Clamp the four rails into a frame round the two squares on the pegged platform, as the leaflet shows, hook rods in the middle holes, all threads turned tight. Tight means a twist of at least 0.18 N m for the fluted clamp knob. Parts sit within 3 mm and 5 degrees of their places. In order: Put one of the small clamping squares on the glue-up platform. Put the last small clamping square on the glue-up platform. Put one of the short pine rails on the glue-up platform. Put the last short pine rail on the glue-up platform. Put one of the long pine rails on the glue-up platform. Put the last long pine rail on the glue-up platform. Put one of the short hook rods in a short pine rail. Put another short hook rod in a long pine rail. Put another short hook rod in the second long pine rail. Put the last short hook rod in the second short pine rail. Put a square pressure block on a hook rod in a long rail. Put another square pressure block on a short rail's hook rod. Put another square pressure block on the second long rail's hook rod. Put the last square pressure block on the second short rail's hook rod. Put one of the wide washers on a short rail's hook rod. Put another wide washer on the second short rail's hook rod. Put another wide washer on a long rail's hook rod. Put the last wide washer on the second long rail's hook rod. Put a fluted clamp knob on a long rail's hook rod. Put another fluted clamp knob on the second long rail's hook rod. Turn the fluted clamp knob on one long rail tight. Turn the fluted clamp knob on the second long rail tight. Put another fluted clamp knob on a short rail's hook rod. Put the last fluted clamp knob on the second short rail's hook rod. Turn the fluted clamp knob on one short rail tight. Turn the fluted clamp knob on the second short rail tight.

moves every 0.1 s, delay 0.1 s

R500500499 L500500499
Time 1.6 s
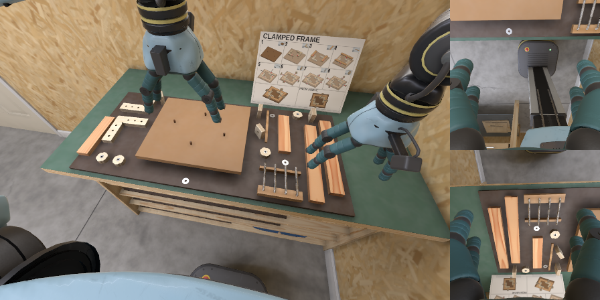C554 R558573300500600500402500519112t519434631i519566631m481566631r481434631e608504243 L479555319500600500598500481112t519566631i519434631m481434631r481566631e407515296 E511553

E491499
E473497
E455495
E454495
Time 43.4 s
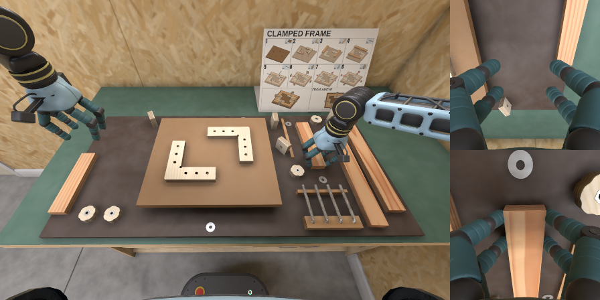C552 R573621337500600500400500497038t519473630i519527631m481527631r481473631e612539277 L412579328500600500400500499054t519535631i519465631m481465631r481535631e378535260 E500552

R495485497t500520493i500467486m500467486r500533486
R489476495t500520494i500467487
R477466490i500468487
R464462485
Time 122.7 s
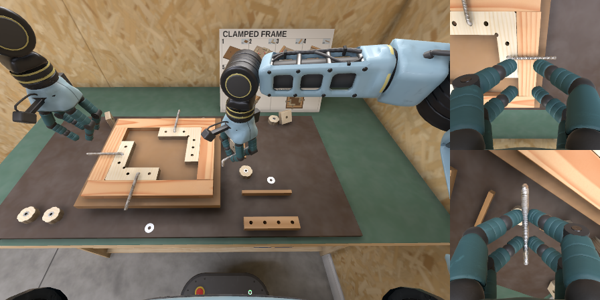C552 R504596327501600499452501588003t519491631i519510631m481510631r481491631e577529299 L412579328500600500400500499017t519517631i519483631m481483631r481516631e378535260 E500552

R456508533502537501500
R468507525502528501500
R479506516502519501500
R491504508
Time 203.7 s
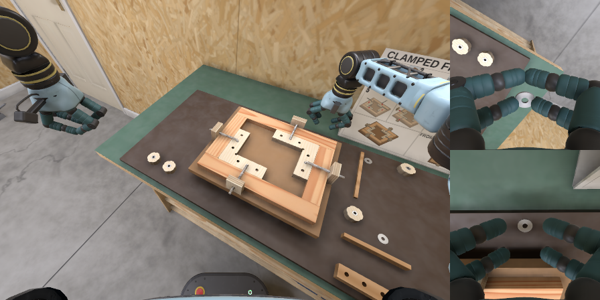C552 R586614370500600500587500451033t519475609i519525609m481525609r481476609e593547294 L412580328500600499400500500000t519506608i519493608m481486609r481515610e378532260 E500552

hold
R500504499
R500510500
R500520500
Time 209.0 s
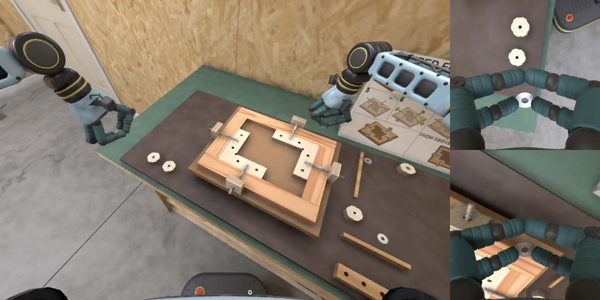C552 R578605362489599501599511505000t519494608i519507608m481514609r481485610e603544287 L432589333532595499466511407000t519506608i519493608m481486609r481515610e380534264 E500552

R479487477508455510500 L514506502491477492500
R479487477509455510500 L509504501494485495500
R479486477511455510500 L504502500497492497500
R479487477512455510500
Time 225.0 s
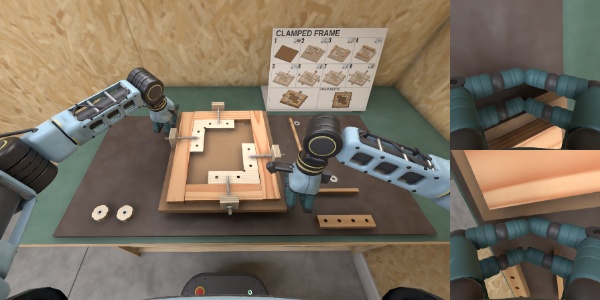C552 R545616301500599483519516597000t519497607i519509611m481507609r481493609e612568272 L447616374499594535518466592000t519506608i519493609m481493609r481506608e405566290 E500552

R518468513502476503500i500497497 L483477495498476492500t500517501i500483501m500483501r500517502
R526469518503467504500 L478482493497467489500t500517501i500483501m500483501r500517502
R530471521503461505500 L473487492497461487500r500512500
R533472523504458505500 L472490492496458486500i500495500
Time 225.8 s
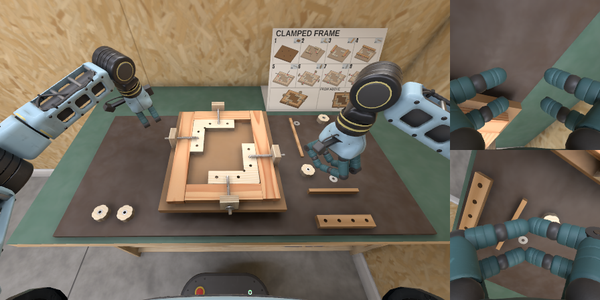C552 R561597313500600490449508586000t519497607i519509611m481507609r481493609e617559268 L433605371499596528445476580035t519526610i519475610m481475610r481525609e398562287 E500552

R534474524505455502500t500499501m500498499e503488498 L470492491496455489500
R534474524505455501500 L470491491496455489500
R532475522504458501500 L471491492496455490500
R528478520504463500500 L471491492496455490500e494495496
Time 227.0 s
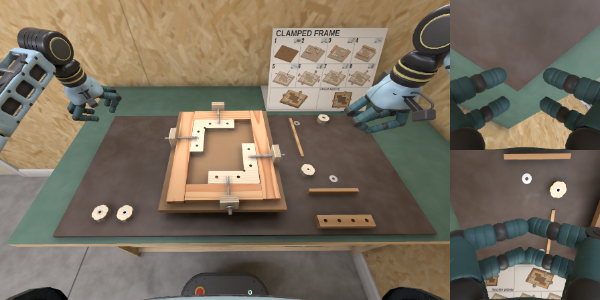C552 R584579331500600500400500499000t519496607i519509610m481506609r481493609e618552268 L400596362500599513429509430034t519525610i519475610m481475610r481524609e391560280 E500552

L471491491496455496500
L471491492496454496500e500492501
L471491491496454497500e500491502
L471492491497454497500e500492502
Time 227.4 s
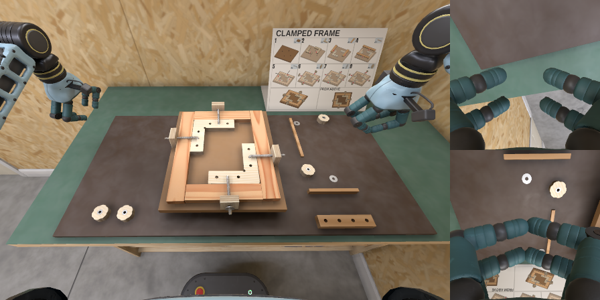C552 R584579331500600500400500499000t519496607i519509610m481506609r481493609e618552268 L391593359500600509472508404034t519525610i519475610m481475610r481524609e390558280 E500552

L471492491497454498500e501493503
L471491492496454499500
Ri500497497 L474491492496458499500
L477492493497462500500
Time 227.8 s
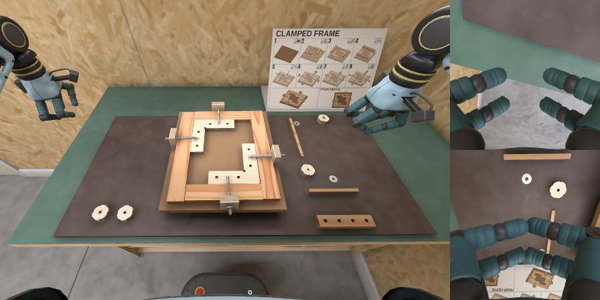C552 R584579331500600500400500499000t519496607i519509610m481506609r481493609e618552268 L379590356500600503536503407034t519525610i519475610m481475610r481524609e390555281 E500552

L482495494498471500500
L487496495499479500500
L493497496499489500500
hold
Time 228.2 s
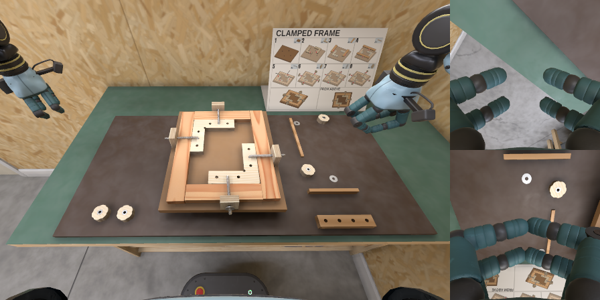C552 R584579331500600500400500499000t519496607i519509610m481506609r481493609e618552268 L372588354500600500569500427034t519525610i519475610m481475610r481524609e391553282 E500552

L500499499500499501500
L501500499
Rm500499499
hold
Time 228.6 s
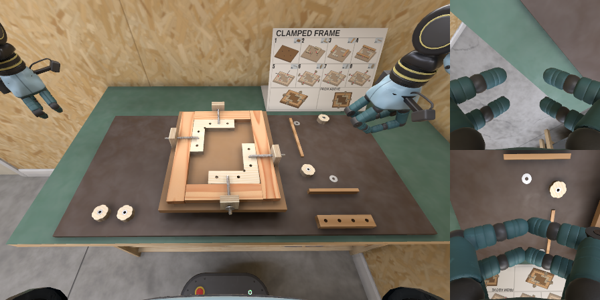C552 R584579331500600500400500499000t519496607i519509610m481506609r481493609e618552268 L372588354500600500572500430034t519525610i519475610m481475610r481524609e391553282 E500552

hold
Rr500501499 B500499497
B500498490
B499497481
Rm500498499 B499496471
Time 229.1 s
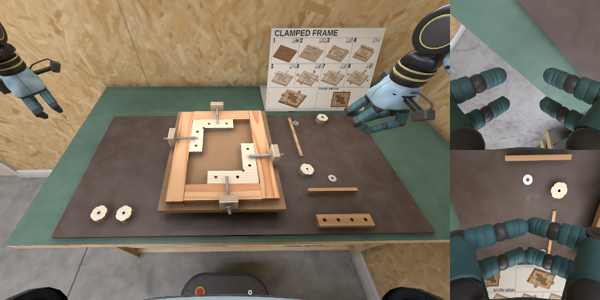C552 R584579331500600500400500499000t519496607i519509610m481507609r481493609e619552267 L372588354500600500572500430034t519525610i519475610m481475610r481524609e392553283 E500552

R502500498r500502499 B499494462
B499493454
B498492447
B498491440
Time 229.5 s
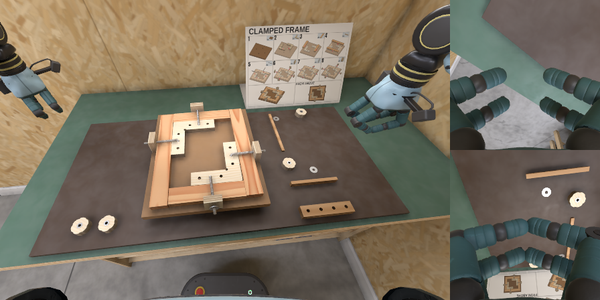C552 R584579331500600500400500499000t519496607i519509610m481506609r481493609e620552266 L372588354500600500572500430034t519525610i519475610m481475610r481524609e393553284 E500552

B498490434
B498489429
B497488425
B497488422
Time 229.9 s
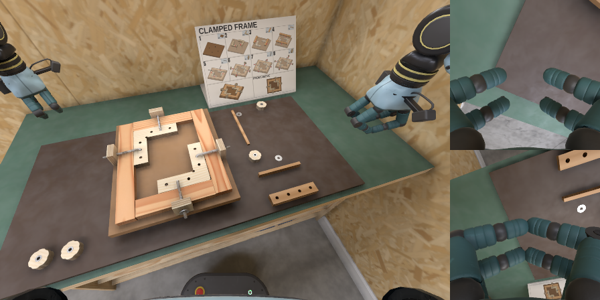C552 R584579330500600500400500499000t519496607i519509610m481507609r481493609e618552268 L372588354500600500572500430034t519525610i519475610m481475610r481524609e391553282 E500552

B497488420
B497487418
B497487418
B497488419
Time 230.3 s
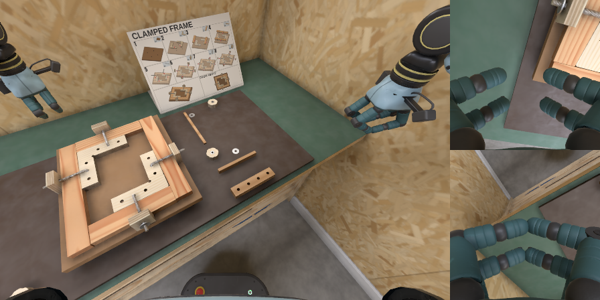C552 R584579330500600500400500499000t519496607i519509610m481507609r481493609e618552268 L372588354500600500572500430034t519525610i519475610m481475610r481524609e391553282 E500552

B497488422
B497488425
B498489430
B498490435
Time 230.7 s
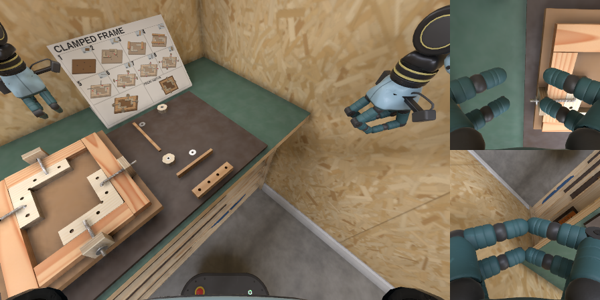C552 R584579330500600500400500499000t519496607i519509610m481507609r481493609e618552268 L372588354500600500572500430034t519525610i519475610m481475610r481524609e391553282 E500552

B498491441
B498492447
B499493455
B499494463
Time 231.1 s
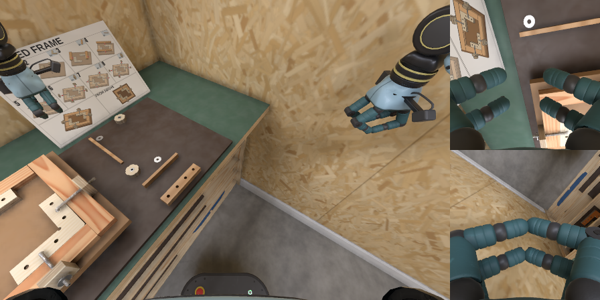C552 R584579330500600500400500499000t519496607i519509610m481507609r481493609e618552268 L371588354500600500572500430034t519525610i519475610m481475610r481524609e391553282 E500552

B499496472
B499498481
B500499491
hold
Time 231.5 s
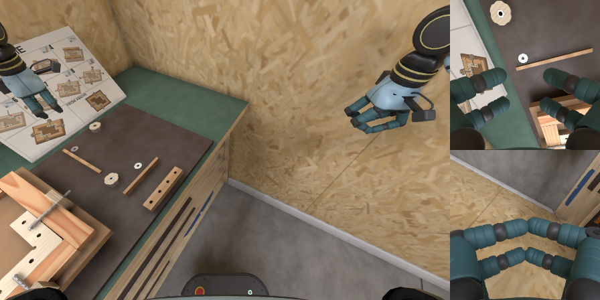C552 R584579330500600500400500499000t519496607i519509610m481507609r481493609e618552268 L371588354499600500572500430034t519525610i519475610m481475610r481524609e391553282 E500552

hold
hold
hold
L501500498
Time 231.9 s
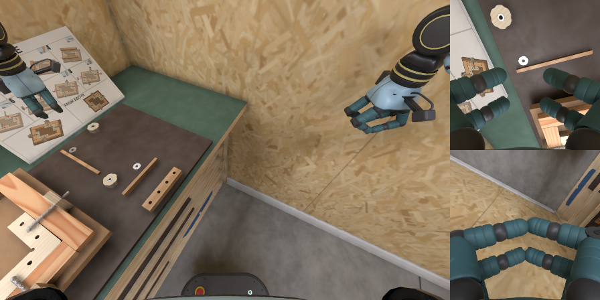C552 R584579331500600500400500499000t519496607i519509610m481507609r481493609e618552268 L372588354500600500572500430034t519525610i519475610m481475610r481524609e391553282 E500552

L500505498
L498514498
L496529497500499500500
L495542495500498500500
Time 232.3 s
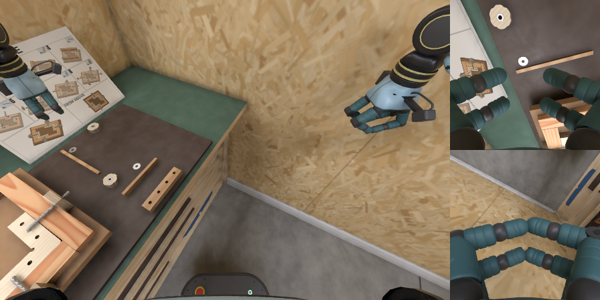C552 R584579331500600500400500499000t519496607i519509610m481507609r481493609e618552268 L371590354500600500572500430034t519525610i519475610m481475610r481524609e391554282 E500552

L494550494
L494551495501498500500
L496541496
L497528497
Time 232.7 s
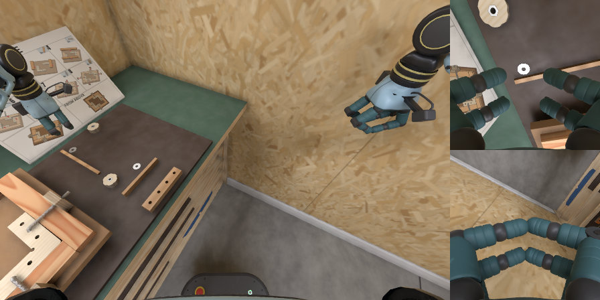C552 R584579331500600500400500499000t519496607i519509610m481507609r481493609e618552268 L369606352500600500573500432034t519525610i519475610m481475610r481524609e390561279 E500552

L499514497
hold
hold
hold
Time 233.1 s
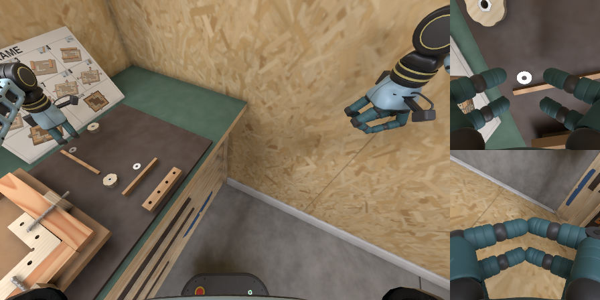C552 R584579330500600500400500499000t519496607i519509610m481507609r481493609e618552268 L369614352500600500574500432034t519525610i519475610m481475610r481524609e390564278 E500552

L500504499
L500510499
L499520498
L499527498
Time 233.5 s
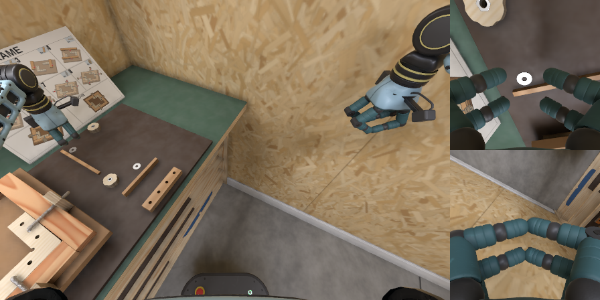C552 R584579331500600500400500499000t519496607i519509610m481507609r481493609e618552268 L368615352500600500574500432034t519525610i519475610m481475610r481524609e390564278 E500552

L500527498
L500523499500500500500
L500515499
L500508498
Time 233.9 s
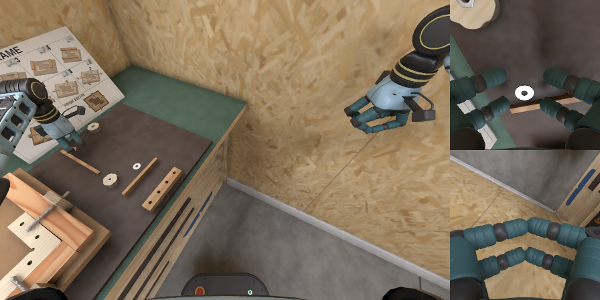C552 R584579331500600500400500499000t519496607i519509610m481507609r481493609e618552268 L368625352500600500574500432034t519525610i519475610m481475610r481524609e391567278 E500552

L501503498
hold
Ri500498497
hold
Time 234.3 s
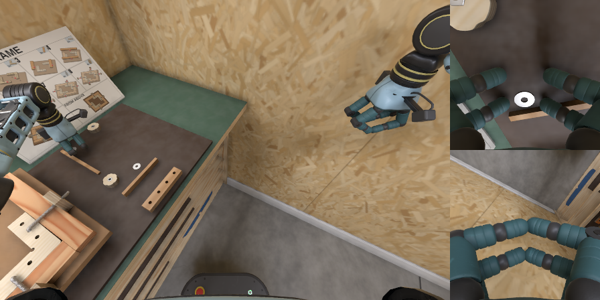C552 R584579330500600500400500499000t519496607i519509610m481507609r481493609e618552268 L368627352500600500574500432034t519525610i519475610m481475610r481524609e392568279 E500552

Lt500500499
hold
L500500499
L500500499500500499500m500500499
Ri500497498 Li500501499
L501500499t500495501i500505500m500504500r500495500
Lt500495500i500505500m500505500
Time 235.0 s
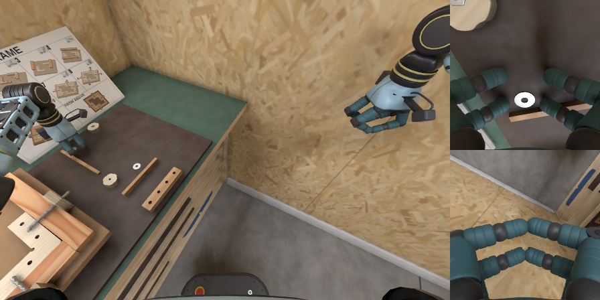C552 R584579331500600500400500499000t519496608i519509610m481507609r481493609e618552268 L368627352500600500574500432033t519524609i519475609m481476609r481524609e392568279 E500552

Lt500495500i500505500r500495500
Lt500495500i500505500m500505500r500495500
Lt500495500i500505500m500505500r500495500
Lt500495500i500505500m500505500r500495500
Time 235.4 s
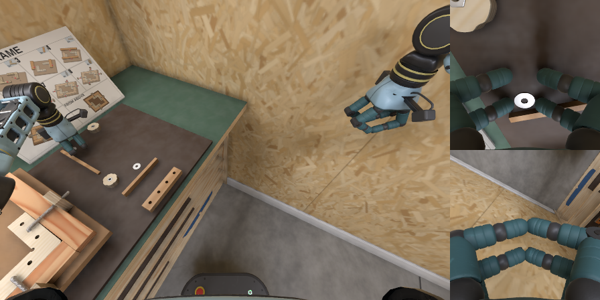C552 R584579331500600500400500499000t519496608i519509610m481507609r481493609e618552268 L368627352501600500574499432022t519519609i519480609m481480609r481519609e392568279 E500552

Lt500495500i500505500m500505500r500495500
Lt500495500i500505500m500505500r500495500
Lt500495500i500505500m500505500r500495500
Lt500495500i500505500m500500499r500500499
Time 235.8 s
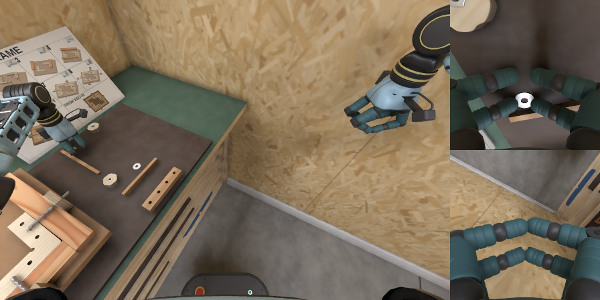C552 R584579331500600500400500499000t519496608i519509610m481507609r481493609e618552268 L368627352501600500574499432009t519512609i519487609m481485610r481514610e392568279 E500552

Lt500495500i500505500m500500499r500500499
Lt500495500i500505500
Li500505500
Lt500500499i500501499m500502499r500498499
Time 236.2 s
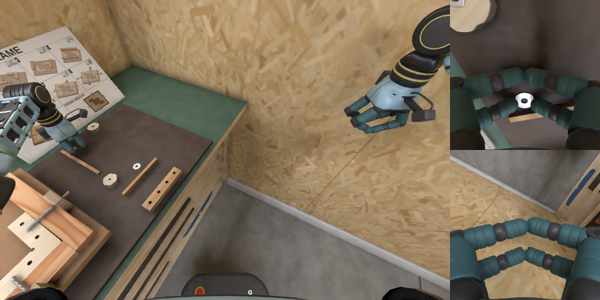C552 R584579331500600500400500499000t519496608i519509610m481507609r481493609e618552268 L368627352501600500574499432000t519506610i519492610m481485609r481514609e392568279 E500552

L500500499t500500499i500501498m500503499r500497499
hold
Lt500498499i500502499m500504499r500496499
Li500502499
Lr500496498
hold
R500500499500501500500m500499499r500501499
R499502499500504500500t500495501i500502499m500503500r500496500 L500499499
R498504498500509500500t500486502i500511500m500512501r500488501e501495499 L501497498500501500500
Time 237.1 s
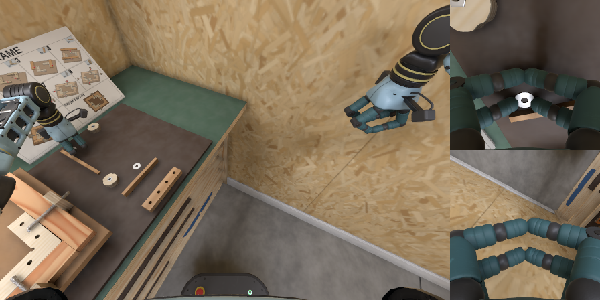C552 R584579331500600500400500499000t519496608i519509610m481507609r481493609e618552268 L368627352501600500574499432000t519506609i519493609m481485609r481514610e392568279 E500552

R496509497500519500500t500481501i500516500m500517501r500483501 L503492497500505500500
R495514496500528500500t500484501i500515501m500515501r500485501 L507486495500511500500
R494519495500537500500i500509500m500510500 L514478491500521500500
R493522495500543500500 L520473488500530500500
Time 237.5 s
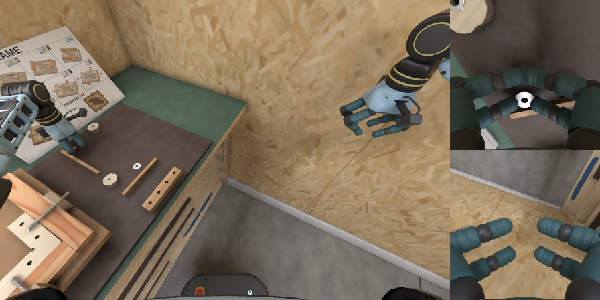C552 R583582330500600500402500519027t519478609i519521610m481520610r481479610e619552267 L369625351500600500570499428000t519506609i519493609m481485610r481514610e391568278 E500552

R492523495501547500500t500499500 L526470485500539500500
R491524494501548500500 L529469484500544500500
R491524494500548501500 L530468483500547499500
R491524494500548501500i500499500 L530468482500548499500
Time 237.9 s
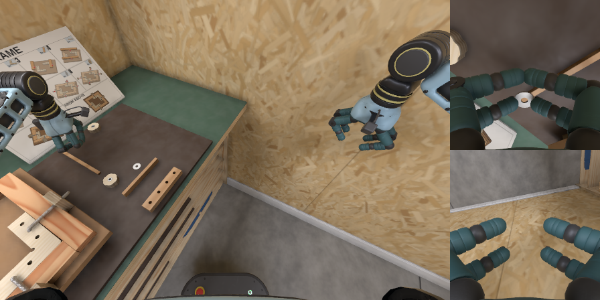C552 R581589329501600500421500562034t519475610i519525610m481525610r481475610e619554265 L376616348500600500540500408000t519506609i519493609m481485610r481514610e385567271 E500552

R492524495500548500500 L531468482499548499500
R492524495501548500500e501504497 L531468483499548499500
R492524495501548500500e500502499 L531468483499548499500
R491524494500548501500e500504499 L531468483500549500500
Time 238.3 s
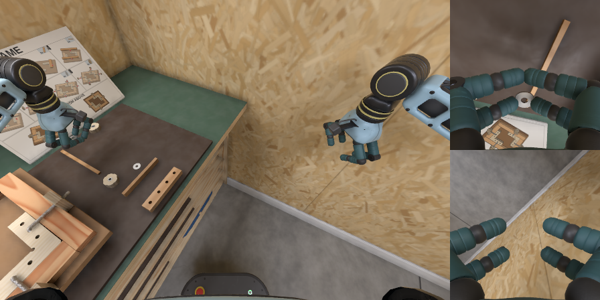C552 R577599327501600500476500597034t519475610i519525610m481525610r481475610e619556265 L388604342500600500476500403000t519506609i519493609m481485610r481514610e381564266 E500552

R491523494500547501500 L531468483500549500500e497490499
R492523494500547500500 L531468483499548500500e498489501
R493521495501544500500 L531467483499548499500e498484502
R493519495501538500500 L530468483499548499500e498482502
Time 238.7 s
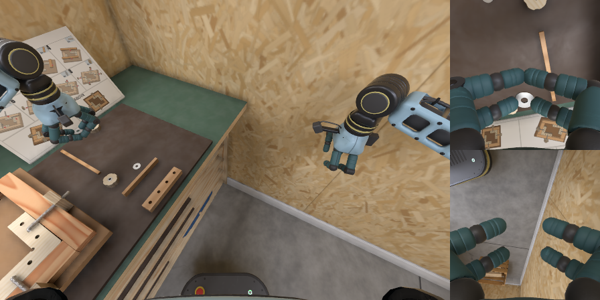C552 R574608326500600500534500594033t519475610i519524610m481525610r481475610e619558264 L399593336499600501426500433000t519506609i519493609m481485610r481514610e380560265 E500552

R495514497501529500500 L528470484499544499500e499482503
R496510497500519500500 L524474486500539500500e500484504
R498505498500510500500 L518480490500529500500e501489504
L512487493500520500500e502493505
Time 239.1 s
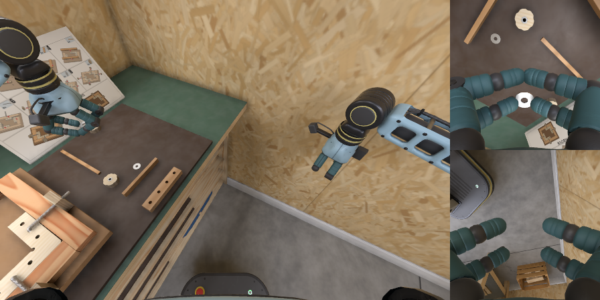C552 R572614324500600500568500574033t519475610i519524610m481525610r481475610e619560264 L409583331500600500402500481000t519506609i519493609m481485610r481514610e379554265 E500552

L507493496499510499500
R500499499
hold
hold
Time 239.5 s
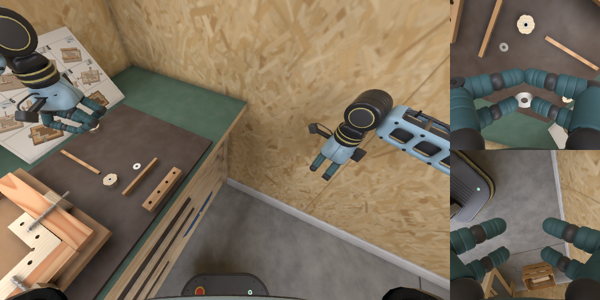C552 R571614324500600500570500571033t519475610i519524610m481525610r481475610e619560264 L412579329500600500400500499000t519506609i519493609m481485610r481514610e379552266 E500552

hold
B500500502
B500501508
B501502518
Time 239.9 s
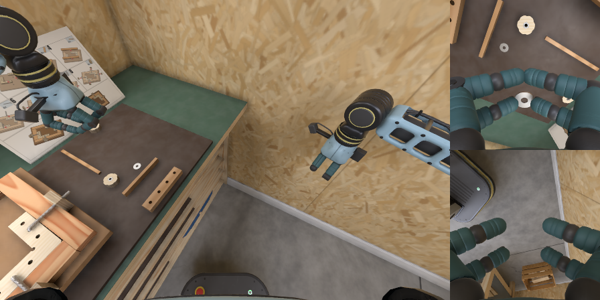C552 R571614324500600500570500571033t519475610i519524610m481525610r481475610e619560264 L412579329500600500400500499000t519506609i519493609m481485610r481514610e379552266 E500552

B502503528
B502504536
B502505544
Lt500499499 B503506552
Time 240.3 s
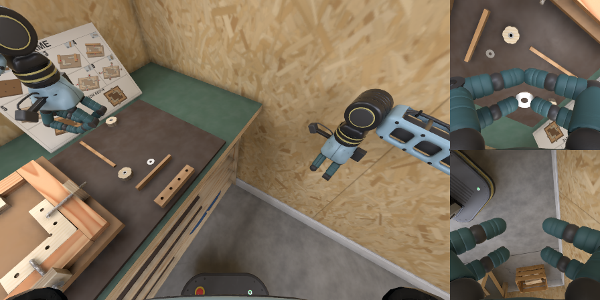C552 R571614324500600500570500571033t519475610i519524610m481525610r481475610e620560262 L412579329500600500400500499000t519506609i519493609m481485610r481514610e380552268 E500552

B503506560
B503507566
B503507571
B504508575
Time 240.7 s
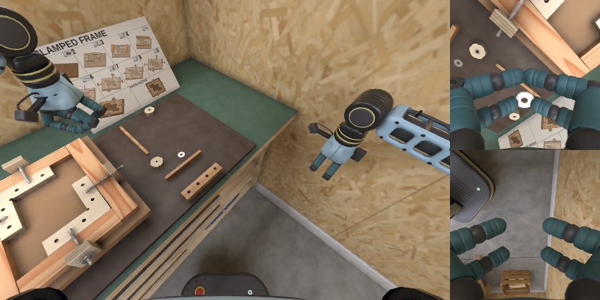C552 R571614324500600500570500571033t519475610i519524610m481525610r481475610e620560261 L412579329500600500400500499000t519506609i519493609m481485610r481514610e381552269 E500552

B504509578
B504509580
B504509581
B504509582
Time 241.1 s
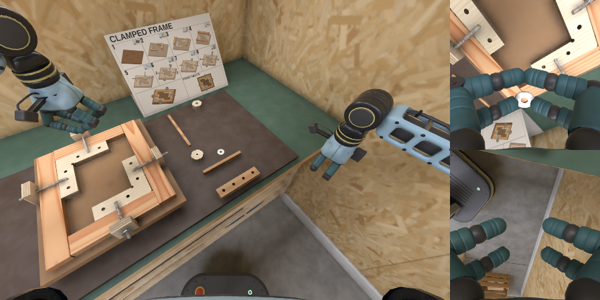C552 R572614324500600500570500571033t519475610i519524610m481525610r481475610e621560260 L412579329500600500400500499000t519506609i519493609m481485610r481514610e381552269 E500552

Li500501499 B504509581
B503508578
B503508574
B503508570
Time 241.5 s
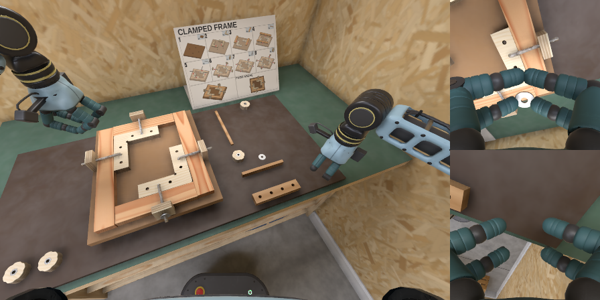C552 R572614324500600500570500571033t519475610i519524610m481525610r481475610e621560260 L412579329500600500400500499000t519506609i519492609m481485610r481514610e381552269 E500552

B504507565
B503506559
B503505552
B502505544
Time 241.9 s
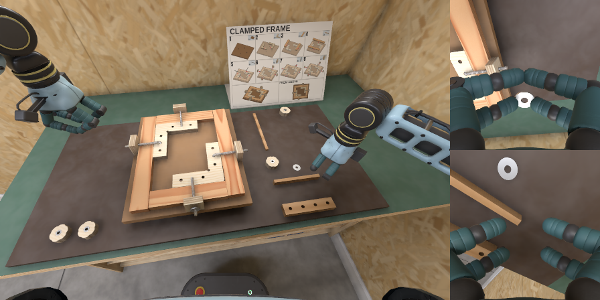C552 R572614324501600500570500571033t519475610i519524610m481525610r481475610e620560261 L412579329500600500400500499000t519506609i519492609m481485610r481514610e381552268 E500552

B502504535
Li500502499 B501503526
B501502517
B500501508
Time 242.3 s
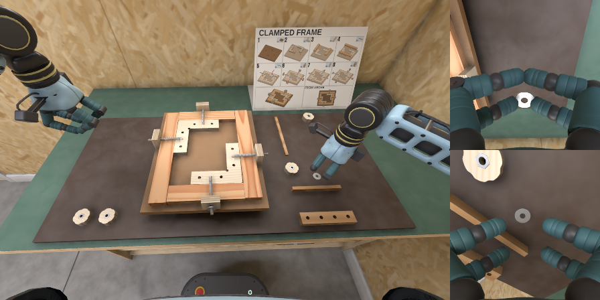C552 R572614324501600500570500571033t519475610i519524610m481525610r481475610e620560263 L412579329500600500400500499000t519506609i519492609m481485610r481514610e380552267 E500552

hold
hold
hold
hold
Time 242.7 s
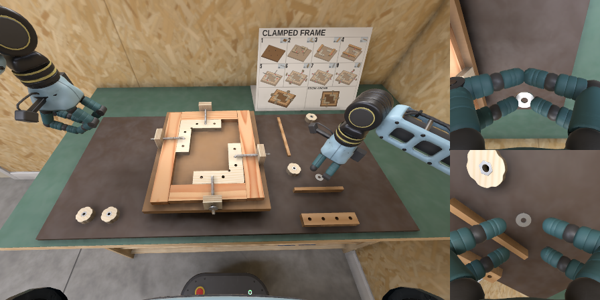C552 R571614324500600500570500571033t519475610i519524610m481525610r481475610e619560264 L412579329500600500400500499000t519506609i519492609m481485610r481514610e379552266 E500552

hold
R497504501
R494509502500499500500
R493518503
R493525503500498500500
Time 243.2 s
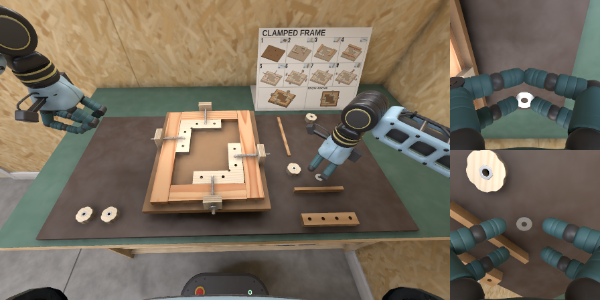C552 R570616325500600500570500572033t519475610i519524610m481525610r481475610e618561265 L412579329500600500400500499000t519506609i519492609m481485610r481514610e379552266 E500552

R495528502
R497526500
R499517499
R500510499
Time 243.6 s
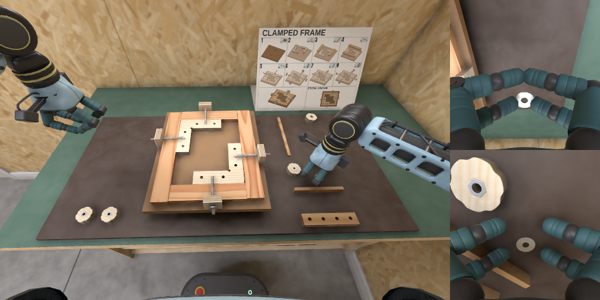C552 R569626326500600499568500573033t519475610i519524610m481525610r481475610e617564267 L412579329500600500400500499000t519506609i519492609m481485610r481514610e379552266 E500552

hold
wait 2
Ri500501500
R501501499
R501501499501500501500
